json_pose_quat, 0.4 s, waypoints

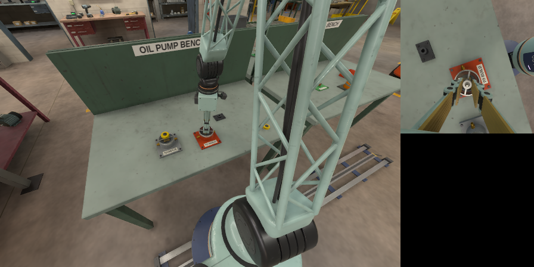R 521 -64 83, 0 0 -100, -89 46 0, 28. Base. Camera 51 179 636, 60 -26 -76, -40 -92 0
{"arm": {"position": [0.521, -0.064, 0.083], "rotation": [0.001, 0.521, -0.853, 0.000], "gripper": 0.028}, "base": [0.000, 0.000, 0.000]}

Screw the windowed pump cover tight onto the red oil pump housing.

{"arm": {"position": [0.521, -0.063, 0.084], "rotation": [0.001, 0.203, -0.979, 0.000], "gripper": 0.018}}
